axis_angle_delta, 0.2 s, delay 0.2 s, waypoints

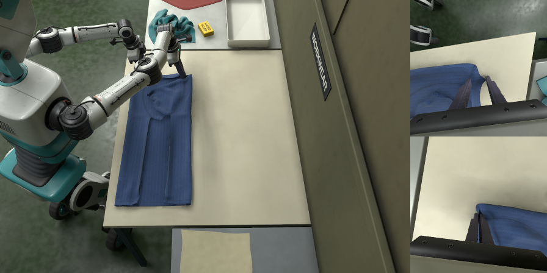R 635 -281 16, 4 -23 -97, -89 -45 7, 5. L 571 -115 21, 6 -20 -98, 89 45 -4, 44. Base. Camera -327 -889 1310, 46 24 -85, 45 -89 0

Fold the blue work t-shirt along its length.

right position: 0.0 0.0 -0.5; rotation: 0.83 0.42 0.36 0.8; gripper: 0.3
left position: 0.1 -0.2 -0.6; rotation: 0.26 0.96 -0.15 0.1
base: 0.0 0.0 0.0
